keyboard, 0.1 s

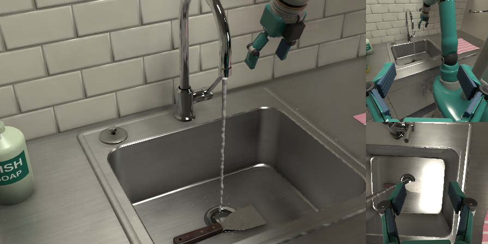R 168 458 956, -19 93 32, 87 0 50, 70. L 191 273 142, 2 13 99, 100 2 -3, 96. Camera 1574, -1 54 84, 100 2 0

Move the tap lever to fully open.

esc
